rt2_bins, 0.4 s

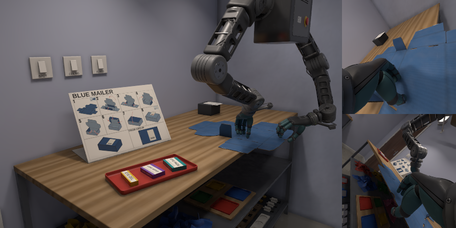R -55 -16 790, 50 22 -84, 55 66 50, 44, tips 15 17 124, 21 77 125, 4 76 125, -12 77 122. L 115 61 797, 0 0 -100, -72 69 0, 44, tips 14 -15 124, 21 -75 125, 4 -74 125, -12 -77 122. Base. Camera -395 1251 1194, 62 -75 -23, -77 -64 -2

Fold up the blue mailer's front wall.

0 138 128 128 128 128 128 138 128 128 128 128 128 128 128 128 128 128 128 128 128 128 128 128 128 128 177 128 130 129 127 127 128 128 127 128 128 128 128 128 128 128
